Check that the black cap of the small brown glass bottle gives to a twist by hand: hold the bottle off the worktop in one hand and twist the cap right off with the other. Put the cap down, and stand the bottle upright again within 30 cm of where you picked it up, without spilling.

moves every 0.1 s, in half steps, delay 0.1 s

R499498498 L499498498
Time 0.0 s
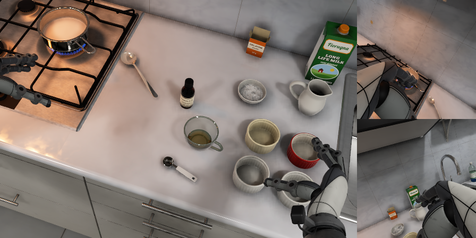C556 R566673343463554576582480554103t509490633i525612635m507613635r489613631e607679220 L435676391576554537544499410104t509510633i525388635m506387635r489387631e327676334

hold
Rr500489501
Rr499455493
Ri501500500r499437468
Rr500448443
Rr500478451
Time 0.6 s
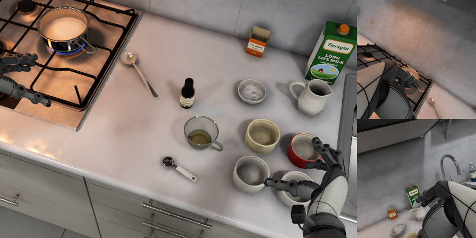C556 R566673343463554576582480554103t509490633i525612635m507613635r488566621e607679220 L435676391576554537544499410104t509510633i525388635m506387635r489387631e327676334

hold
Rr501501493
Rt500502501i500499500r501500498
R494500501498504501500t501506501i500496501m500496500 L505502502502502499500t501496501i500504501m500504500r500504500
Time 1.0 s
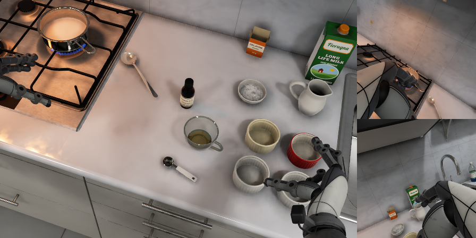C556 R566673343463554576582480554103t509490633i526612635m507613635r489544572e607679220 L435676391576554537544499410104t509510633i525388635m506387635r489387631e327676334

R486500507496510504500t501509501i500493500m500493500 L515508508501504497500t501493501i500507501m500507500r500507500
R478498518493516508500t502510500i500491500m500490500 L529518517502508495500t501491500i500509500m500510500r500510500
R468498525492522511500i500490500m500490500 L540524527501510493500t502490500i500510500m500510500r500510500
R460500531490528512500i500490500m500489500 L554530536503512492500t502490500i500510500m500511500r500511500
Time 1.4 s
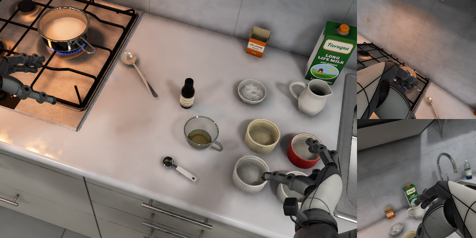C556 R564673346468555577587486547085t510501636i526602635m507604635r489544572e608679233 L440679394579551534540499409088t510501634i525397636m506396635r489396631e331682337

R453500539488530512500t500502499i500490500m500489500 L568536542504512491500t502490500i500510500m500511500r500511500
R446502545486528512500t501505500i500490500m500489500 L576542545504512489500t500496500i500501500m500501500r500505500
R443504546486528512500t501509500i500490500m500490500e461486660 L579544546502512490500t501484500i500507500m500504500r500504500
R440504545488528512500t502510500i500489500m500490500e455460643 L579544546502512490500t500499500i500501500
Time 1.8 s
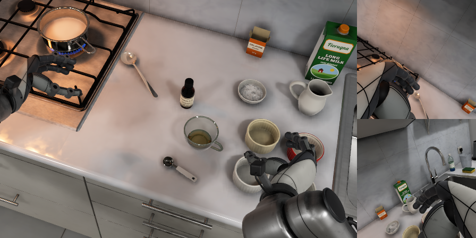C556 R556674353477558578595497530070t511504634i526591636m507591635r489544572e605681258 L453686402584547528533498406069t512491634i525406636m506406635r489407631e340691342

R442504545488528512500t502511500i500495500m500495500e451450627 L579544546504512491500t500501500i500503500
R442506545487528513500t502511500i500496500m500495500e450432614 L579544546504512491500t499505500
R443510546487528513500t500504500i500496500r500500499e446400598 L579548546504512491500
R444510545486528512500t500513498i499490498m500491498r500500497e445386583 L580548545504512489500
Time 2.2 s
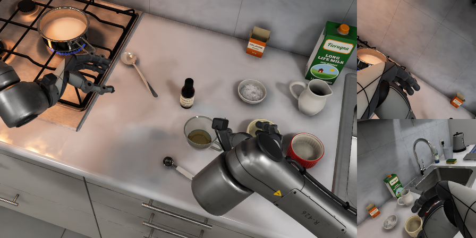C556 R544676364488563577599508510048t513518634i526582636m506582635r489544572e595670286 L470696412589541521524498403063t512489634i525409636m506409635r489409631e354701348

R448508544487528513500t500501500i500499500m500499500r501500500e435400577 L579548541504512489500
R449510541487528513500t500502500i500501500m500499500r500500501e432424570 L574550537503512492500
R454510538487528513500t499497501i500505501m500504501e432440561 L570548532503512492500
R461510533488528512500e435456553 L560544526502512490500
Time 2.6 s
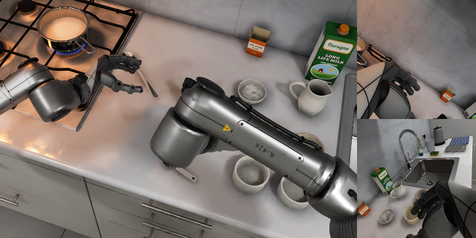C556 R533679374498569572598517487038t514523634i525577635m507578635r490544571e582649303 L487706421593535512514499401064t512489634i525409636m506409635r489409631e367706352

R467506528488528512500e442470545 L547538519504512489500
R474504520490522512500e451482536 L534530510503508492500
R481504512493516508500e465488524 L524522504502506495500
R489502505496510506500e479490512 L513510500
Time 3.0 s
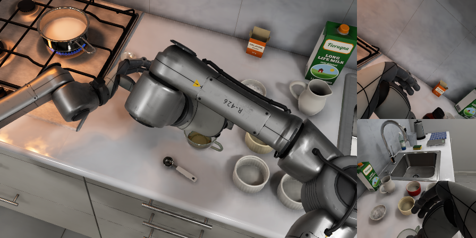C556 R526681380505575566591523466041t514522634i525580636m507580635r489544571e570642312 L498715425596529505505500400064t512489634i525409636m506409635r489409631e376707355

Re493496504 L504502500
L501500497500500500500
hold
hold
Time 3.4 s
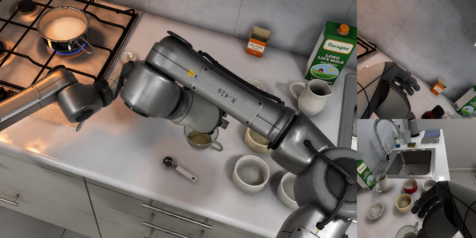C556 R524682381506576564589525462041t514522634i525580636m507580635r489544571e567640314 L500716426596527503503500400064t512489634i525409636m506409635r489409631e377706356

hold
hold
R502496495 L501498493
L501496493
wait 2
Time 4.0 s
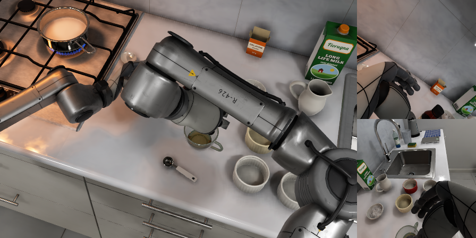C556 R525682381506576564589525462041t514522634i525580636m507580635r489544571e568640313 L500716426596527503503500400064t512489634i525409636m506409635r489409631e377707356

hold
L513516500t500499500m500502500r500502500
L530534501t501496500i500504500m500505500r500505500
L547546501m500505500r500505500
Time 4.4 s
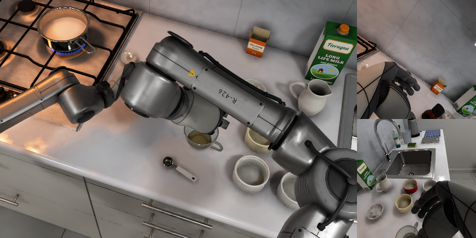C556 R525681381506576564589525462041t514522634i525580636m507580635r489544571e568640313 L502719426596528503503500400062t512489634i525409636m506410635r489410631e378707356

L559546502t501496500m500504500r500504500
L565538501m500501500
L561524501t501488498i500507499m500504499r500505500
L547512499t500499500i500503500m500503500r500503500
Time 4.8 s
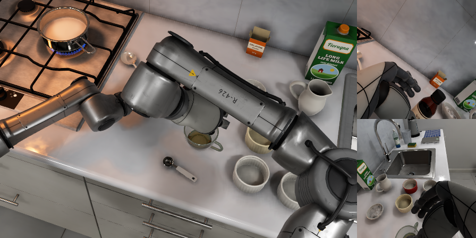C556 R525682381506576564589525462041t514522634i525580636m507580635r489544571e568640313 L514728427596527503503500400053t513484634i525413636m506415635r489415631e390711356

L532506497t500498500i500505500m500505500r500505500
L516500496t500498501i500505500m500504501r500505500
Li500506500m500505500r500505500
Lt501496500i500506500m500505500r500505500
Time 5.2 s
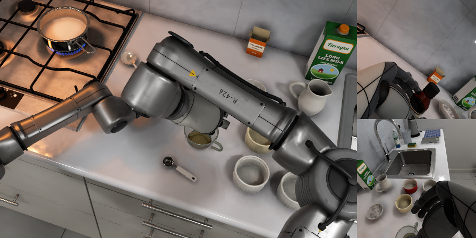C556 R525682381506576564589525462041t514522634i525580636m507580635r489544571e568640313 L520729427596527503503500400041t514478634i525421636m506421636r489421631e398712356

L499498498t501495500i500506500m500506500r500505500
Lt501495500i500506500m500505500r500505500
Lt500500499i500503500m500500499r500502500
Lt501487497i499507498m500503499r500502499
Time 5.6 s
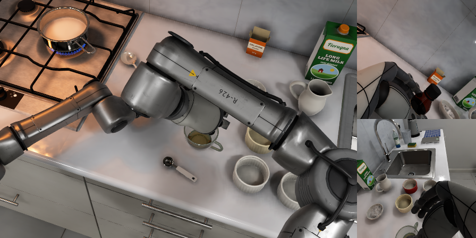C556 R525682381506576564589525462041t514522634i525580636m507580635r489544571e568640313 L520729427596527503503500400033t514476635i525427636m506425636r489426632e398712356

Lt503473492i499513495m500507497r500504499
Lt504465488i498518494m500510497r500505499
Lt503467489
Lt503467489m500510497
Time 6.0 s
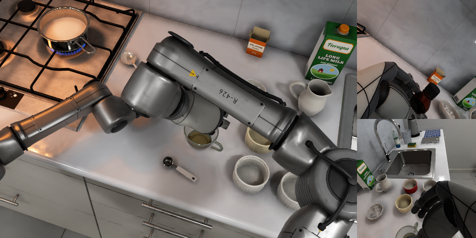C556 R525682381506576564589525462041t514522634i525580636m507580635r489544571e568640313 L520729427596528503503500400030t515473634i525428635m506426635r489427631e398712356

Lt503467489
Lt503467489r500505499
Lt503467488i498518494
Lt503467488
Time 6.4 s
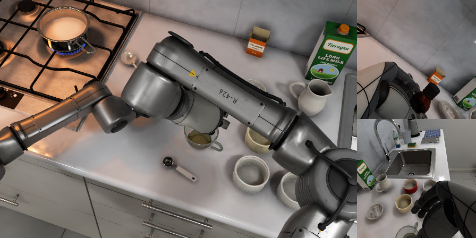C556 R525682381506576564589525462041t514522634i525580636m507580635r489544571e568640313 L520729427596528503503500400030t515473634i525428635m507426635r489427631e398712356

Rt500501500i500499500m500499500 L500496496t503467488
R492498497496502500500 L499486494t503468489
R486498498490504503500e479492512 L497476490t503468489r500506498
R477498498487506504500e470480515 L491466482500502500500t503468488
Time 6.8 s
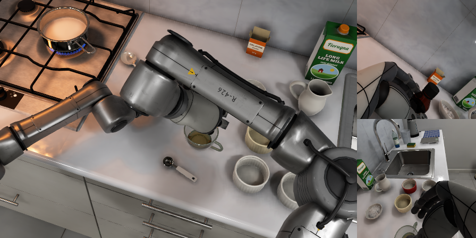C556 R524682381506578562588524460040t514523634i525579636m507579635r489544571e567640314 L520728427596528503503500400030t515473634i524428635m507426635r489427632e398713356

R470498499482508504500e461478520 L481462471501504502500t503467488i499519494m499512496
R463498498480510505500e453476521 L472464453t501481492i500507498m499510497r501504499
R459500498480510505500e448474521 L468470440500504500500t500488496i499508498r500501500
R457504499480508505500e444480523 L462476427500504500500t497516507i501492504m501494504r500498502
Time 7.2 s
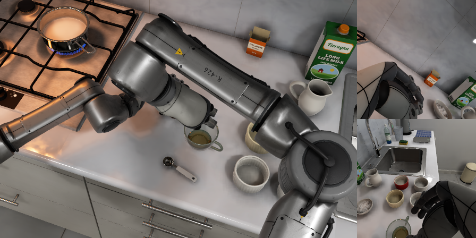C556 R517682381507586551585522452040t514523634i525579636m507579635r489544571e559635317 L515721420596529502502500400000t519450628i524441632m506438631r489432630e392714354

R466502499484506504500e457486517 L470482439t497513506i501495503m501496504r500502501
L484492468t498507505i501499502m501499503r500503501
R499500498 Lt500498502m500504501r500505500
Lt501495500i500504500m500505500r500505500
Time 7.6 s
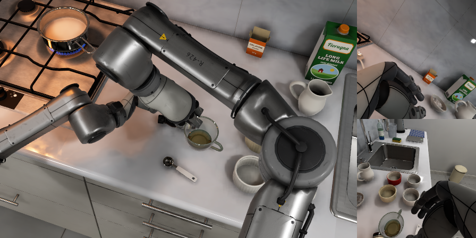C556 R511683381507590543582519447040t514523634i525579636m507579635r489544571e551631321 L510718411596528501501500400009t517461634i525437635m507435635r489434631e384719350

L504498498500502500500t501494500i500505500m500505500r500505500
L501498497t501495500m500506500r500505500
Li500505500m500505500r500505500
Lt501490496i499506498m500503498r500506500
